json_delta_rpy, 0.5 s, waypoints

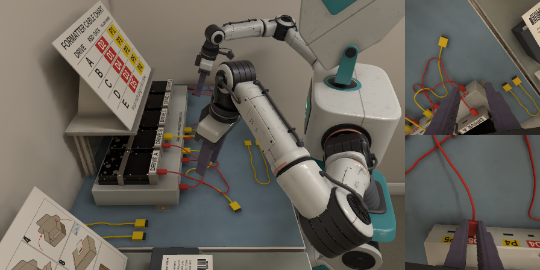R 578 -248 82, 26 4 -97, -17 99 -1, 14. L 377 320 211, 25 -7 -97, 26 97 0, 44. Base. Camera 217 867 722, 24 -77 -60, -96 -29 -1

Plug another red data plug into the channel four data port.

{"right": {"position": {"x": -26.8, "y": 117.1, "z": -27.3}, "rotation": {"roll": 0.4, "pitch": -0.1, "yaw": 6.0}, "grip": 0.00}, "left": {"position": {"x": -0.1, "y": 0.6, "z": -0.5}, "rotation": {"roll": -0.1, "pitch": 0.0, "yaw": 0.0}}, "base": {"forward": -0.1, "left": 0.0, "turn_left": 0.0}}
